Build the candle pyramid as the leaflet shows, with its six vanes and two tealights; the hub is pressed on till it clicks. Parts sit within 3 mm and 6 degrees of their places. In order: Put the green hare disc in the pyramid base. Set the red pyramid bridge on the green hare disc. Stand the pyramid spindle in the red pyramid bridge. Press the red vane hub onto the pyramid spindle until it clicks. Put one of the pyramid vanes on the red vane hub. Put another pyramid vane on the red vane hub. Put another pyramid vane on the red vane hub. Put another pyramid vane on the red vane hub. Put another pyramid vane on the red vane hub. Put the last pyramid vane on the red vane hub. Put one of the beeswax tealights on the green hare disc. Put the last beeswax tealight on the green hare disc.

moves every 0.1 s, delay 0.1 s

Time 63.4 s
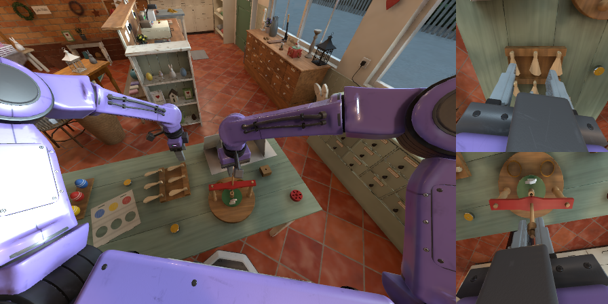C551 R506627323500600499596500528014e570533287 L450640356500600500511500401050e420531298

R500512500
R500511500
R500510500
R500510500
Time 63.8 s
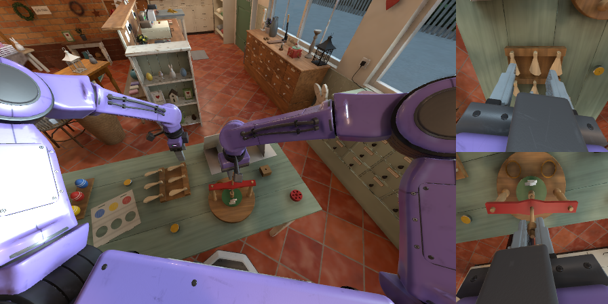C551 R506631324500600500596500528014e569534288 L449639357500600500511500401050e420531298

R500511500
R500511500
R500510500
hold
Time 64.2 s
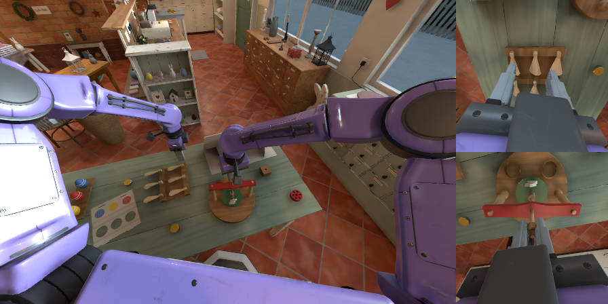C551 R506635324500600500596500528014e568535289 L450639357500600500511500401050e420531299

hold
hold
R500500499500500500517
hold
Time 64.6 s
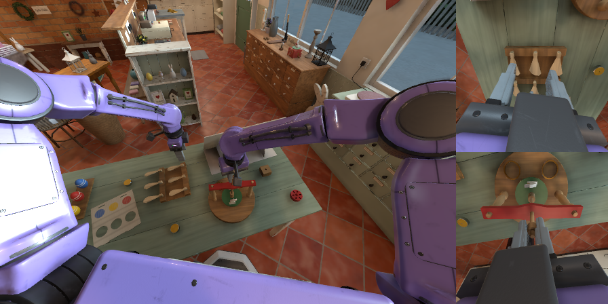C551 R506637324500600500596500528017e567536290 L450639357500600500511500401050e420531299

hold
R500500500
R500498500
R500489500
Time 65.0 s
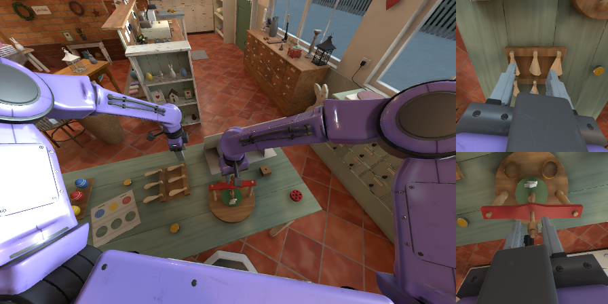C551 R506637323500600500596500528031e567536290 L450639356500600500511500401050e420531298

R500478500e507492494
R501470500e509489492
R501468500e508489491
R500478500
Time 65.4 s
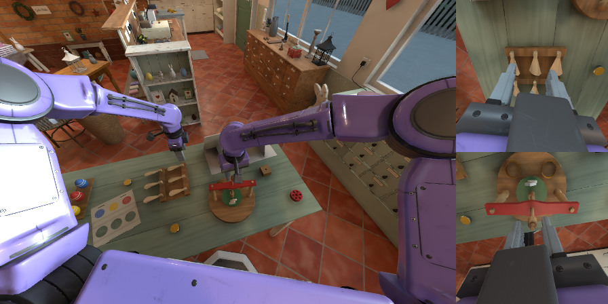C551 R506631324500600500596500528031e569534288 L450639356500600500511500401050e420531298

R500489500
hold
hold
hold
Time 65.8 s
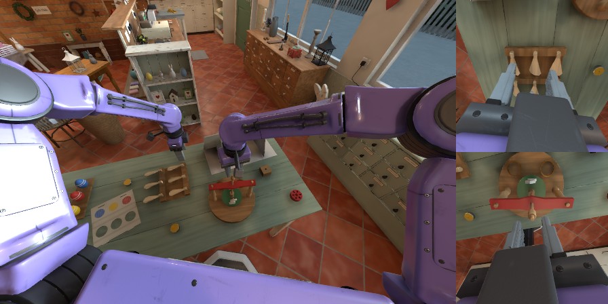C551 R506625324500600500596500528031e570531286 L450639357500600500511500401050e420531298

R514498500500500500540 L496499505496499498500
R529497501500501500540 L492498510492498495500
R545501502500502500536e535497490 L487498516487498493500
R553510503500503500500e539502491 L485498519485498491500
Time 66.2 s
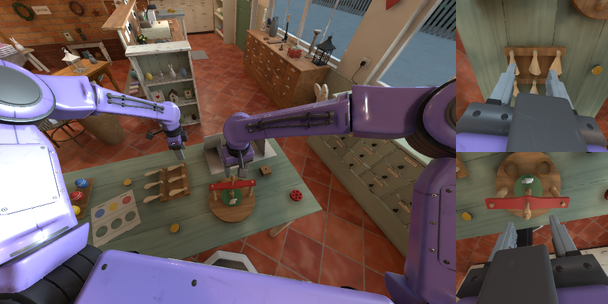C551 R510624324500600500596500528070e574530285 L448639358503600496512496401050e418534300

R557517503500503500500e541506491 L484500521484497491500
R558521503500503500500e539508490 L484501520485497490500
R558523502e537511490 L486505516487498492500
R557525502500502499500e535513490 L489508512490499493500
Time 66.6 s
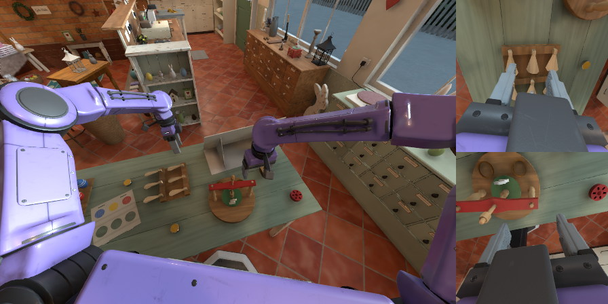C551 R530629325499600500597501525076e588532281 L443639365514596477514475404050e415546306

R556527502500503499500e533515490 L494507507
R555529502e531516490 L498504503498499498500
R554530502500503500500e529518490
R553531502e527519491
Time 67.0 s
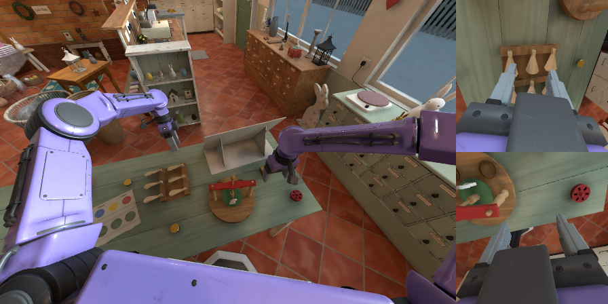C551 R550639326500600500598500522076e601537277 L440641368520593469513466407050e417555310

R552533502500503499500e525521492
R551535503
R549538502500502499500
R546541502500502500500
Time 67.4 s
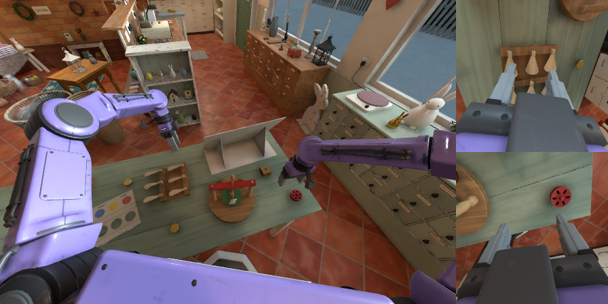C551 R569651327500600500598500519076e611545274 L440641368521593469513466407050e417555310

R541544502500502500500e513527500
R534546502501502500500e509529504
R523543501e504526507
R512536500e499521509
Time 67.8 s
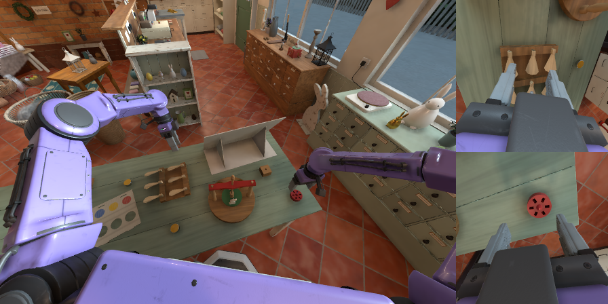C551 R586669328499600500599501516076e616557275 L440641368521593469513466407050e416555310

R503522500e497514508
R500510500
hold
hold
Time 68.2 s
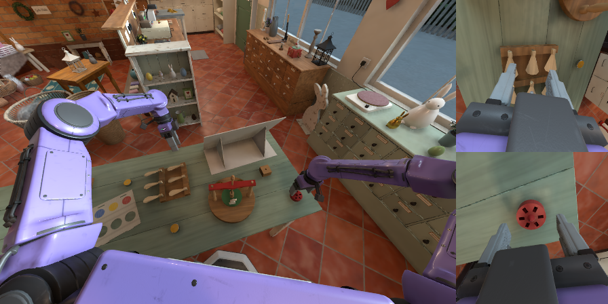C551 R588676327500600500599500516076e616560276 L440641368521593469513466407050e417555310

hold
R499510500
R498520499
R498525499
